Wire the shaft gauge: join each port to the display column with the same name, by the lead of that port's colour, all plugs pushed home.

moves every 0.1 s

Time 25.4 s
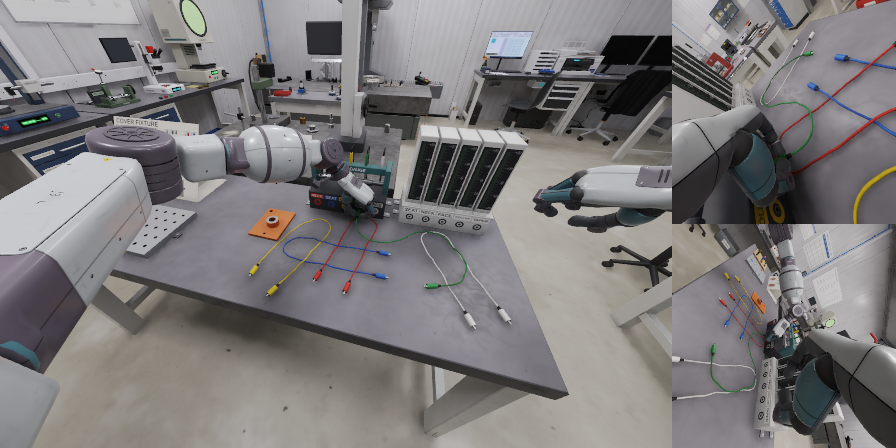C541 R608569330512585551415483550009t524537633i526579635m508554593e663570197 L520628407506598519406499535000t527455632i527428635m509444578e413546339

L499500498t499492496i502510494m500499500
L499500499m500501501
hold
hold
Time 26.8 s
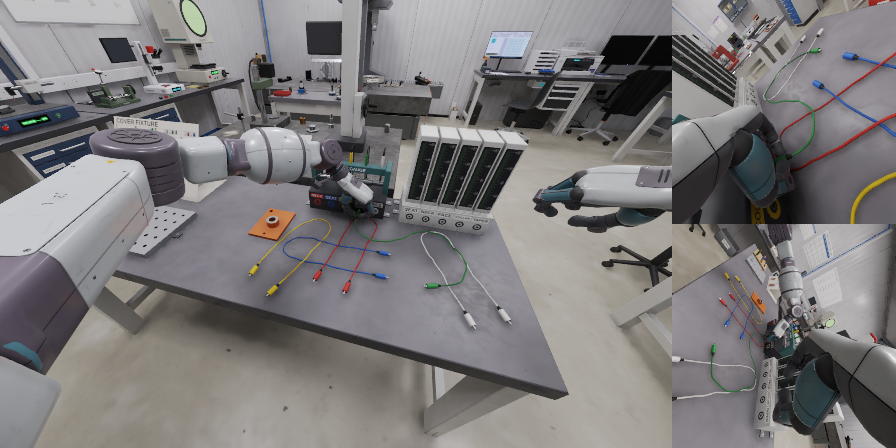C541 R608569330512585551415483550009t524537633i526579635m508554593e663570198 L520629408505599515404500529000t526455632i528428635m509444578e413547339

L501498505t500488494i502514491
L502497506t500485493i503516489
L502496506t501483491i504518487
L501497504t502480490i505520486
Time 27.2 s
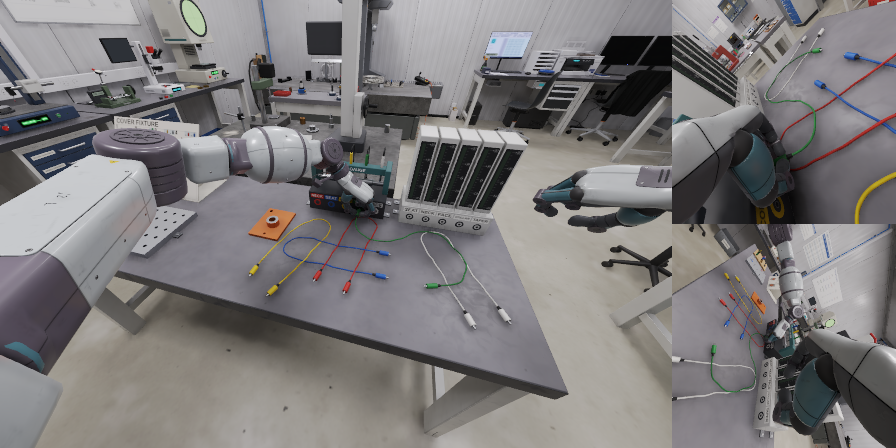C541 R608569330512585551415483550009t524537633i526579635m508554593e663570198 L520628409505599515404500530000t526455632i527429635m509444578e414547340

Lt501478488i505522484e503495501
hold
Li505523484
hold
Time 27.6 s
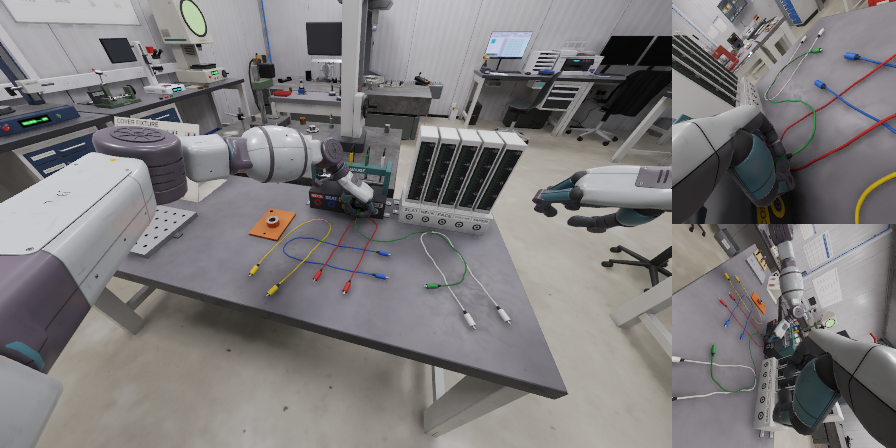C541 R608569331512585551415483550009t524537633i526579635m508554593e663570198 L520628409505599515405500530000t526454632i527428635m509444578e415546340

L501497504502501499500
L501495504506504498500
L501494504508506498500
L501493503508507498500
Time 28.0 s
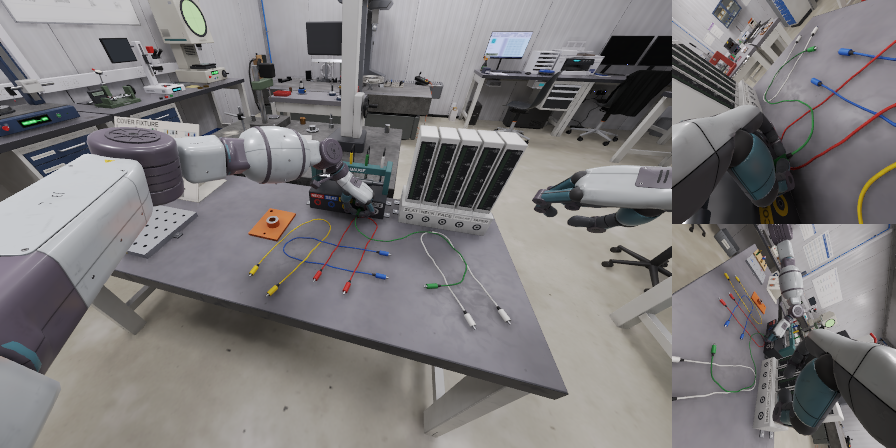C541 R608569330512585551415483550009t524537633i526579635m508554593e663570198 L520628410507598521406500534000t526454633i528428635m509444578e413547339

L502493504507506497500
L502492506506504498500
L503492508504503498500
L503492510t501477486i504522485
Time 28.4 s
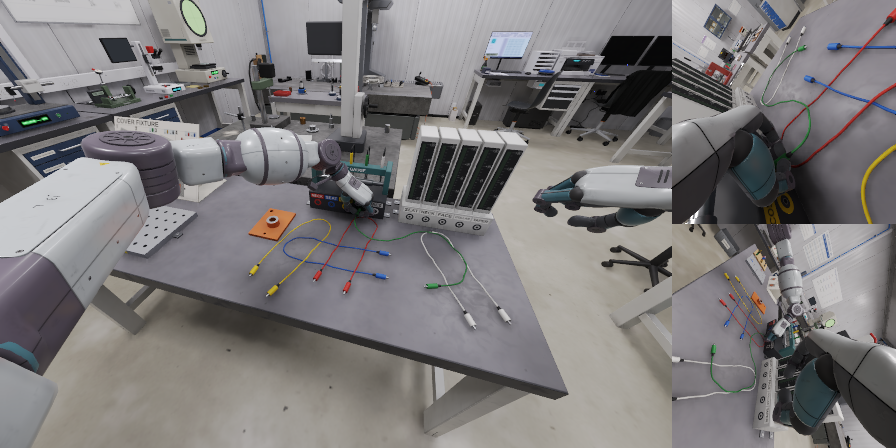C541 R608569330512585551415483550009t524537633i526579635m508554593e663570198 L521627411512595529409499541000t527455633i528428635m509444578e411548339

L502494511
L502496511
L501497510
L501497510501499500500
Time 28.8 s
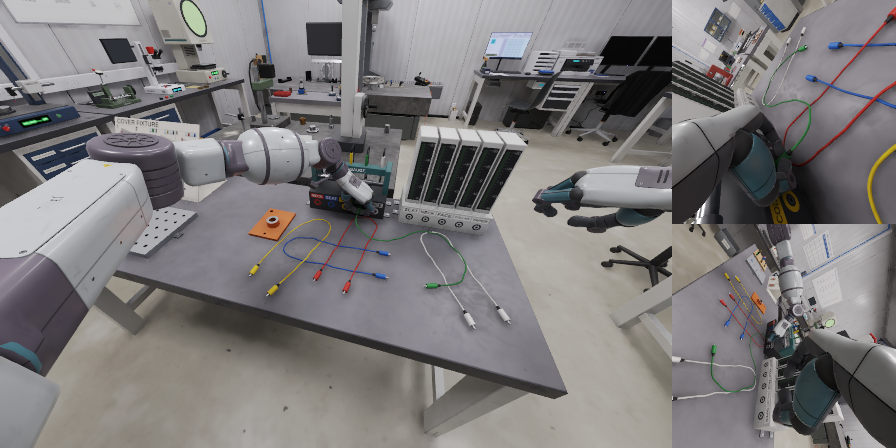C541 R608569331512585551415483550009t524537633i526579635m508554593e663570198 L521626412512595529409499542000t529455633i528428635m509444578e412549339

hold
hold
L500498505t499488493i502512493
L499499501t499500500i500501500e500495501
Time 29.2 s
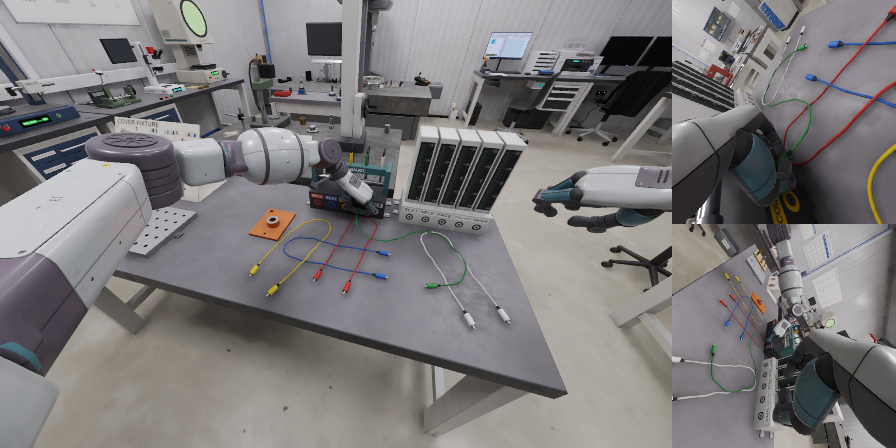C541 R608569331512585551415483550009t524537633i526579635m508554593e663570198 L521626412512595530409498542000t529455633i528428635m509444578e411548339

L499499500t500501500i500499500
hold
L499499501t500501500i500499500
L499498501t500501500
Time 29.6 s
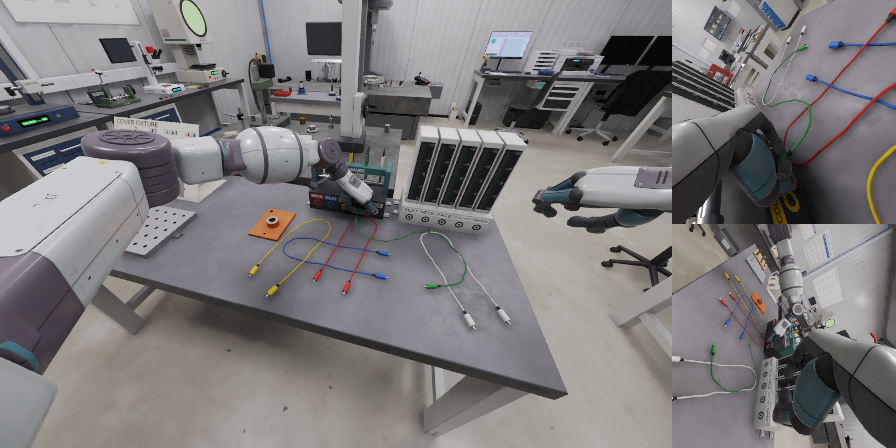C541 R608569331512585551415483550009t524537633i526579635m508554593e663570198 L521626412512595530409498541001t529456633i527426636m509444578e411547339

L500493503t500506500i499496500
L500485502499499500500t498507500i499494499m500499505
L496471489499494500500t497506500m500501508
L492461474499489500500t495504500i499498500m500502514e468464489
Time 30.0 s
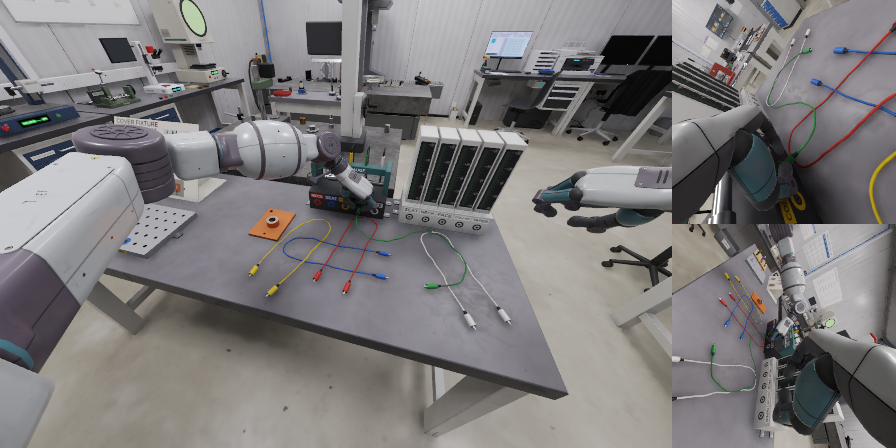C541 R608569330512585551415483550009t524537633i526579635m508554593e663570197 L520620410511595530407499538010t527462633i527420635m509444582e408543337

L489462463499485500500t497501500m500500509e463457485
L488468461499482500500m500500506e466457483
L488477465499481500500t500499500m500500502e474460484
Re500498501 L489483471498482500500e480463485
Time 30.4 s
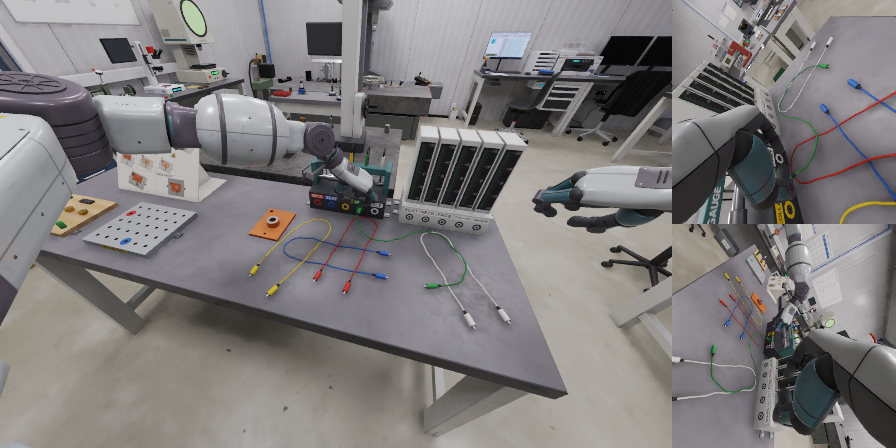C541 R608569331512585551415483549009t524537633i526579635m508554593e663570198 L515606395503595531401499513010t524463633i526420635m509445592e394525331

L491489475498482500500e488465487
L491492477498482500500
L492492479499483499500e491481490
L492493480499483499500e486495491
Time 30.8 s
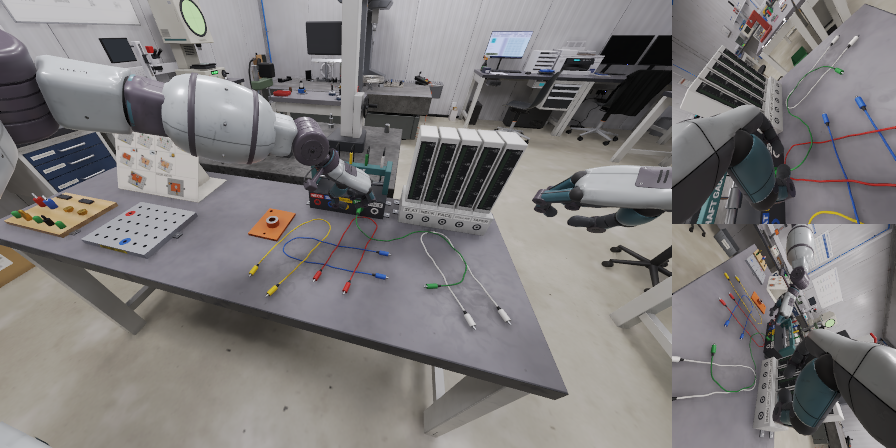C541 R608569331512585551415483550009t524537633i526579635m508554593e663570197 L511601384496596529401500487010t524463633i526420635m509446593e388512325

L492495480499483499500
L492496480499482499500
L491496479499479500500
L490496476499477500500
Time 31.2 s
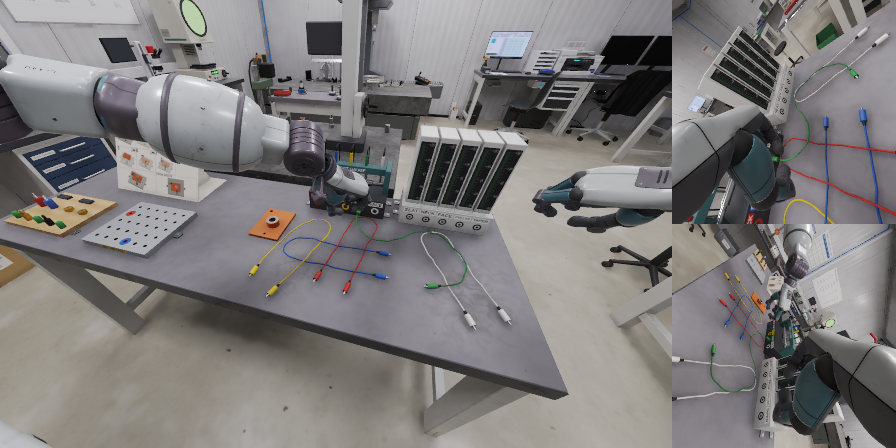C541 R608569330512585551415483550009t524537633i526579635m508554593e663570197 L507600375489596525408500460010t524463633i526420635m509446593e383512322

L490496474499474499500e495499497
L488497474499471498500e499498499
L487498473499469498500e505498502
L487499473499467499500e510497506
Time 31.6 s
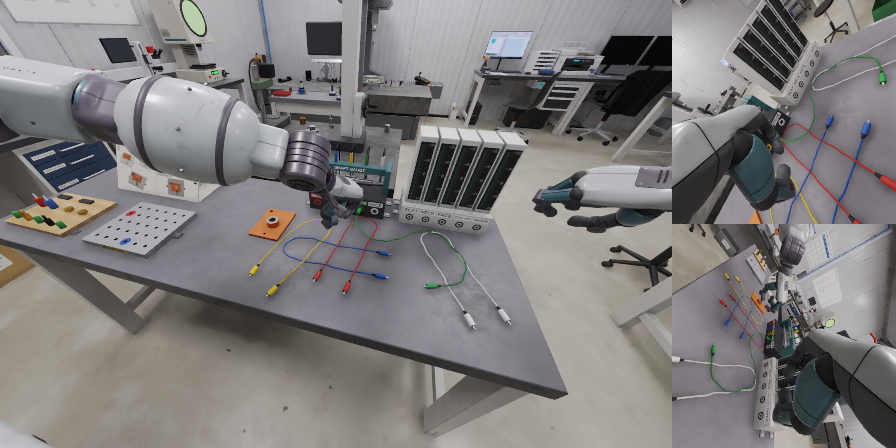C541 R608569331512585551415483550009t524537633i526579635m508554593e663570197 L501598363484597517433502426010t524463633i526420635m509446593e382512322

L487500475499466499500e516498509
L488500477500466499500e521496511
L488501478500467499500e525493511
L488502480500467499500e527494512
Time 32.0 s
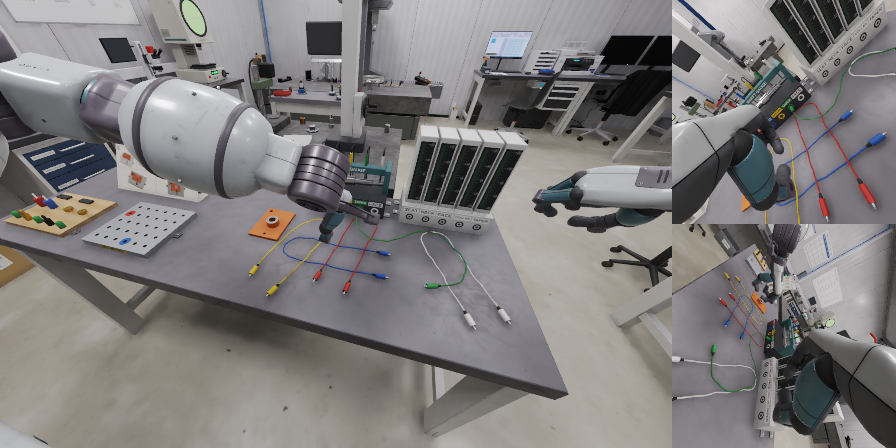C541 R608569330512585551415483550009t524537633i526579635m508554593e663570197 L495598352481598507477503403010t524463633i526420635m509446593e389510325

L489504482500466500500e529495514
L490506485500466500500e533492513
L490510487500466500500e529498513
L490513489500466500500e525506513
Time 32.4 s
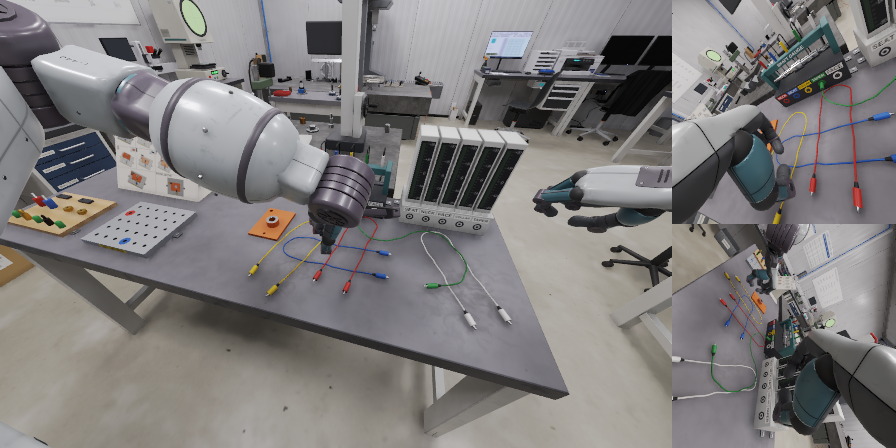C541 R608569330512585551415483550009t524537633i526579635m508554593e663570197 L491600345482598500521503402010t524463633i526420635m509446593e400509330

L490521491500466500500e526510513
L491531493500467500500e526513513
L494542498500470500500e524523514
Re500497498 L496549503501475500500e521532514
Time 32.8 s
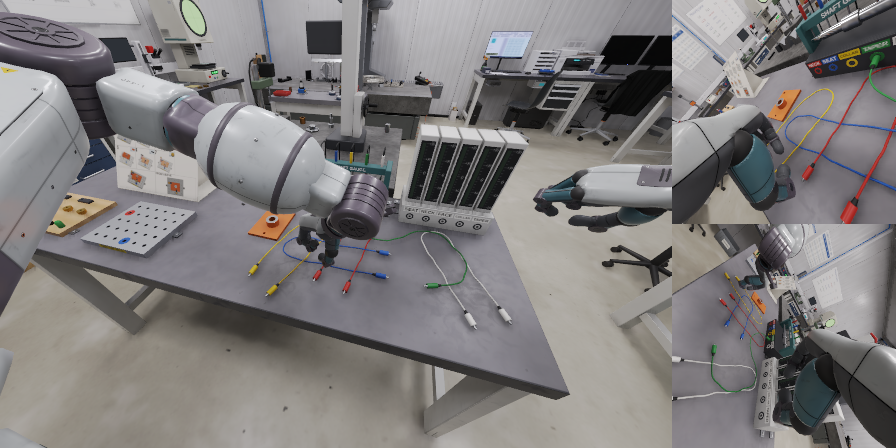C541 R607568330512585551415483550009t524537633i526579635m508554593e663570198 L487613342487599492569503428010t524463633i526420635m509446593e409515335

L498543504500485500500e515528510
Re500502500 L499528503500493500500
L501510502e504507502
L501500501
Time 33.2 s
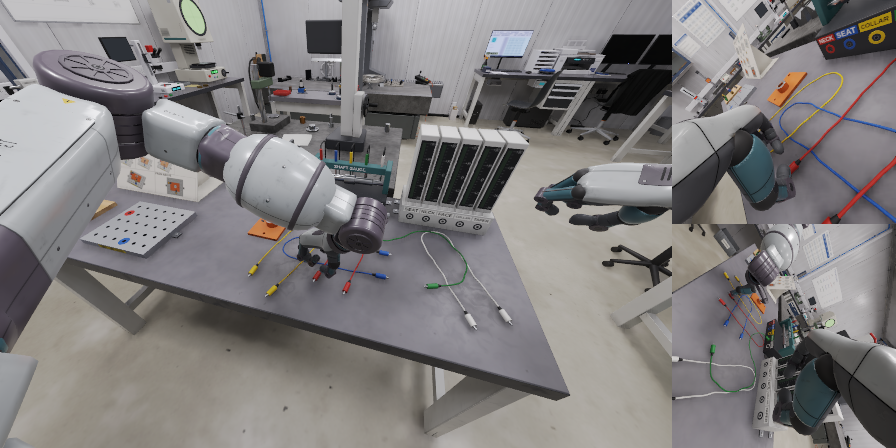C541 R608568330513585551415483550009t524537633i526579635m508554593e663570197 L487625344489599491579504439010t524463633i526420635m509446593e414523338

hold
hold
hold
hold
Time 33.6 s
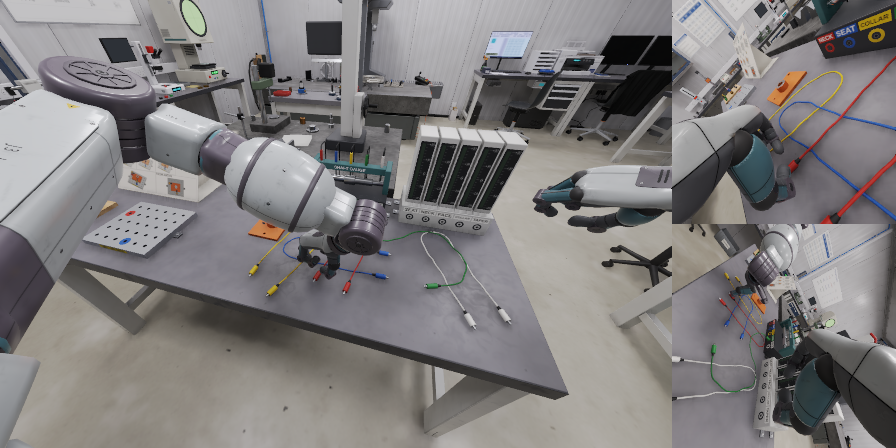C541 R608569330512585551415483550009t524537633i526579635m508554593e663570197 L487626343488599491579504439010t524463633i526420635m509446593e414524338

L501505502
L501511504499500501500
L501515503
L500516501
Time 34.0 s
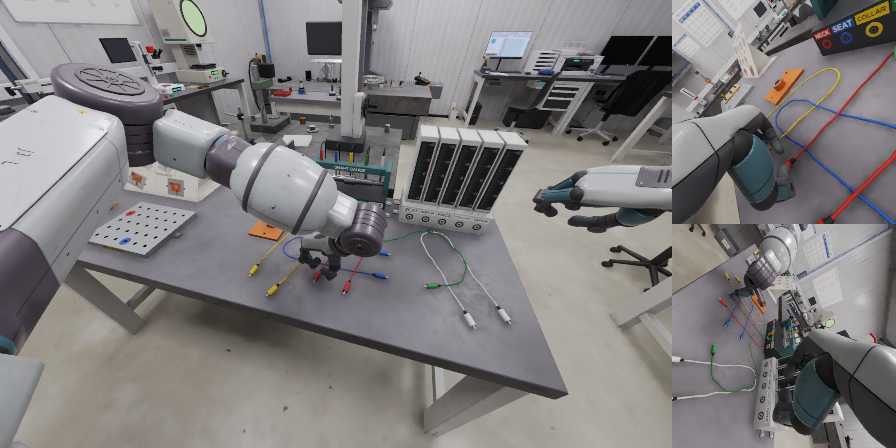C541 R608569330512585551415483550009t524537633i526579635m508554593e663570197 L487630345487599490579504439010t524463633i526420635m509446593e415527339

L500513500
L500510500
hold
L500502500
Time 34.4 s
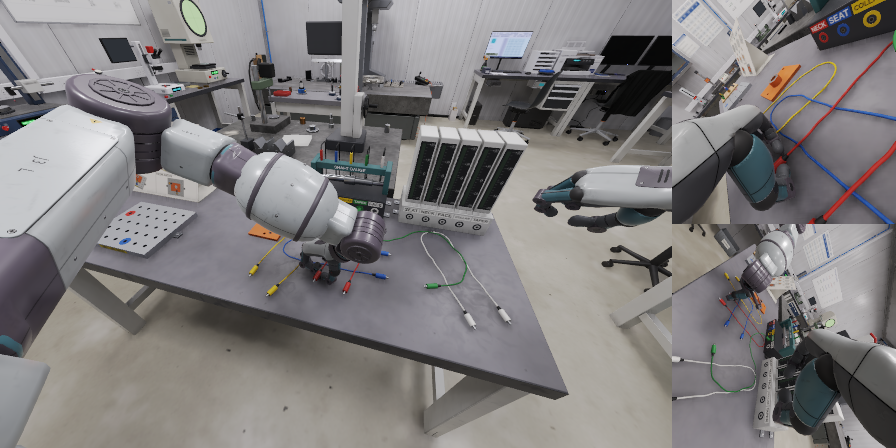C541 R608569330512585551415483550009t524537633i526579635m508554593e663570198 L487634345487599490579504439009t524463633i526420635m509446593e416530340

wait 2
Lt500498500i501503500
Lt500496500i501505500
hold
Li500504501
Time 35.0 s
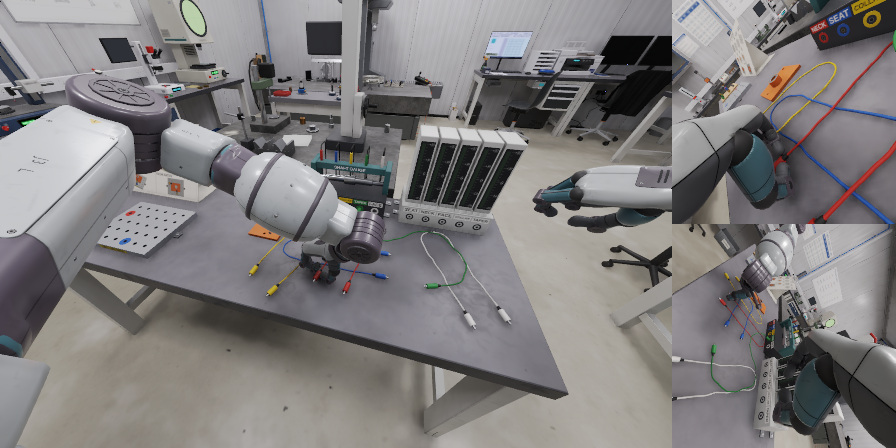C541 R608569330512585551415483550009t524537633i526579635m508554593e663570197 L487634345487599490579504439004t524460633i527424635m509446593e416530340

Lt500498500i500504501
Lt500498500i500504501
Lt500502500i500499500
Lt501492496i502508496m500500498
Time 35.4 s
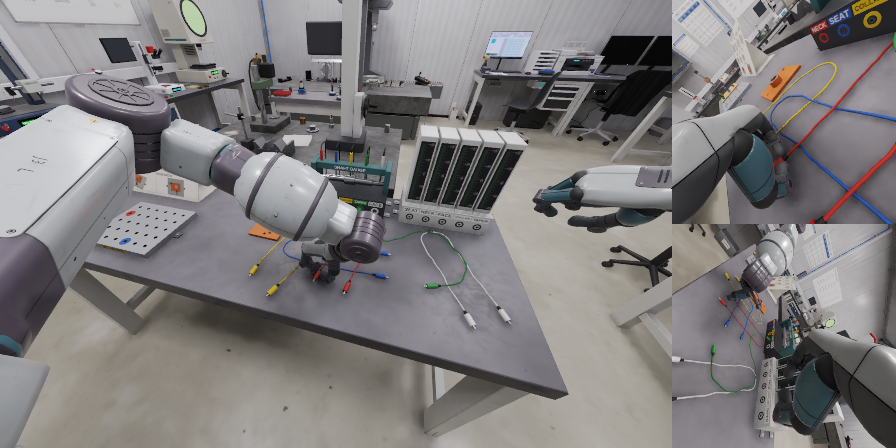C541 R608569330512585551415483550009t524537633i526579635m508554593e663570197 L487634345488599490579504439002t524459633i527427635m509446593e416530340

Lt502482490i503516490m500501496
Lt503475486i504522486
L501496500t503480489i504517490m500500496
L501489500500501500500t503483492i503516492m500500496e500490499
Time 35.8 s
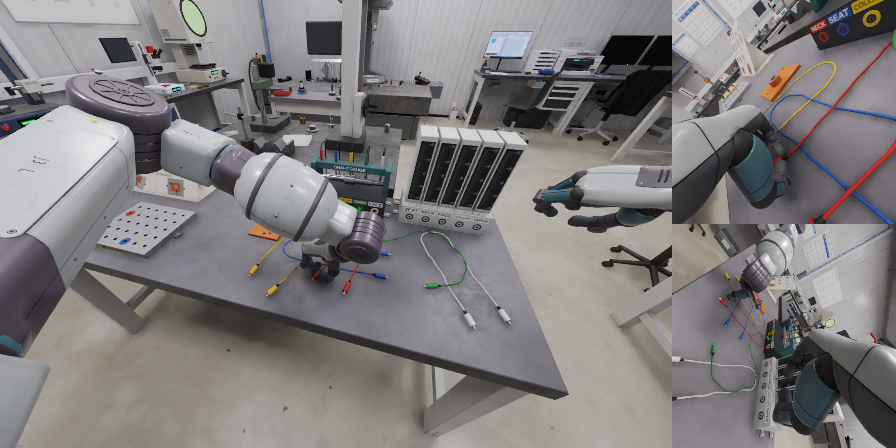C541 R608569330512585551415483550009t524537633i526579635m508554593e663570197 L487634345487599490579504439000t523456631i527429633m509446589e416529339

L504477501500506500500t503488495i502513494m500500496e498482497
Re500500500 L511464503500513500500t503491497i502510496m500500496e497474495
L519458506499522500500m500500496e499468495
L526463508499530500500t503489495i502511494m500500496e500471494
